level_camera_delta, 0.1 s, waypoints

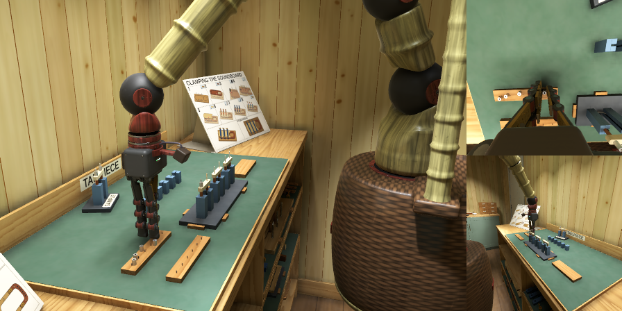R -174 395 787, 0 100 0, 27 0 96, 11. Camera 444, 0 29 96, 100 0 0

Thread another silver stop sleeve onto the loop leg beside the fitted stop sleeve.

R500500500500501500489
